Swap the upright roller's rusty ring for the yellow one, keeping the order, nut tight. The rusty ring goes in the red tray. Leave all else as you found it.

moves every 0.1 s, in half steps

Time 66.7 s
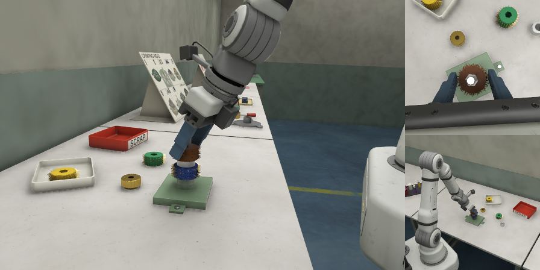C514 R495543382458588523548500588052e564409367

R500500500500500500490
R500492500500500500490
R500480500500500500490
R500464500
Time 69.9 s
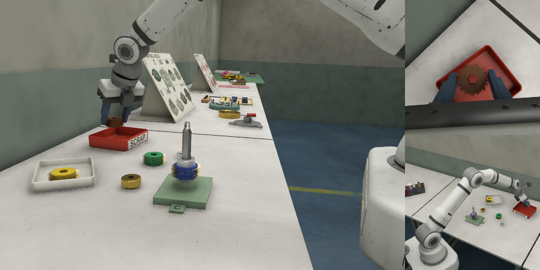C514 R441549463468588536575500566052e530446405

R500504500
hold
hold
R515500496
R530506490
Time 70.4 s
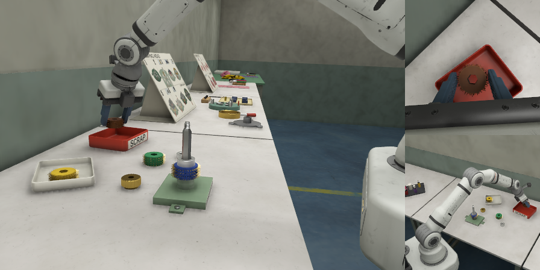C514 R442549463468588536575500566052e530446405

R542520487
R542536487
R529546491
R511548496
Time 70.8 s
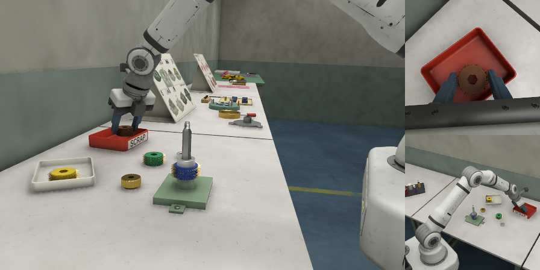C514 R449555460468587536575500566052e531444405

R501538498
R497522500
R500506500
hold
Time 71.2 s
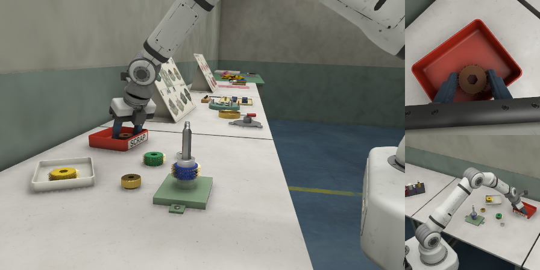C514 R449560460468587536575500566052e530447406

hold
R500504500500500500513
R499504502
R498502503
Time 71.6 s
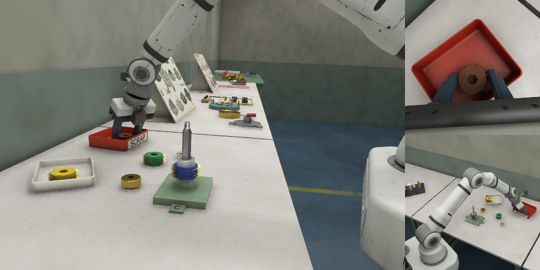C514 R449560460468588536575500566058e530447406

R495500506
R496496505
R496494505500500500500
R498482503
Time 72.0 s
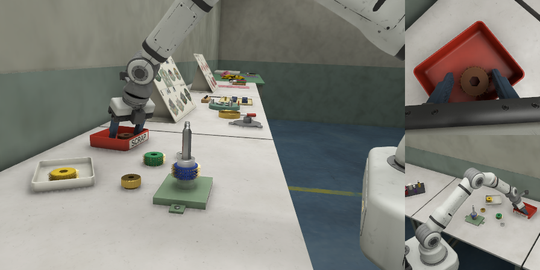C514 R448560461468588536575500566065e530447406

R500468500
R499452494
R499444482
R491450451
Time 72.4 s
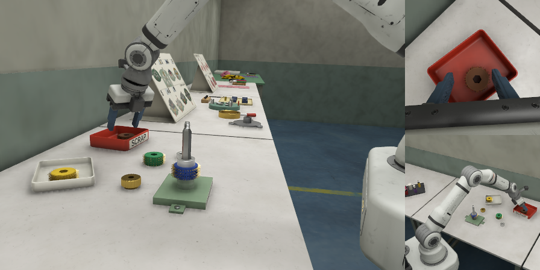C514 R448550459468588536575500566065e532443404

R490462420
R485476396
R484484391
R483492388498498499500
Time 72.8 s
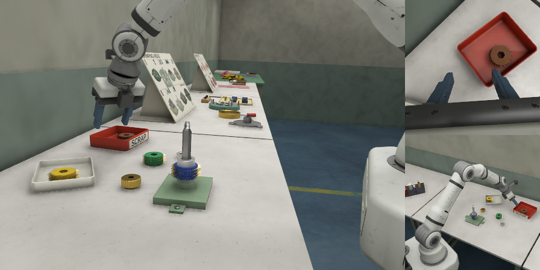C514 R444545439468588536575500566065e532437394

R483496388
R483500388
R483502388
R483504388
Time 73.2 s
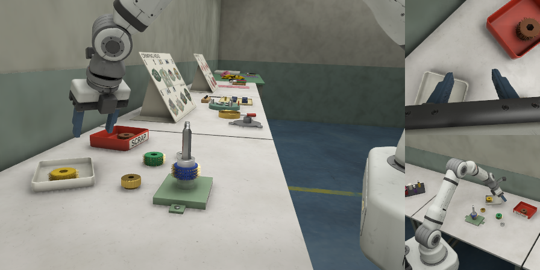C514 R441545416468588536574500567065e531435382

R485508389
R485512392498498499500
R483518398
R488522419
